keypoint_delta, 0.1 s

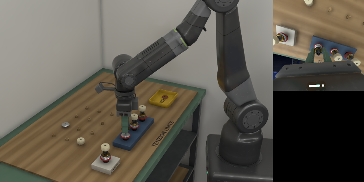R -36 699 1092, 0 100 0, 7 0 100, 27. Camera 780, 0 46 89, 100 0 0

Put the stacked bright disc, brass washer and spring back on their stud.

R500512500500501507499501492
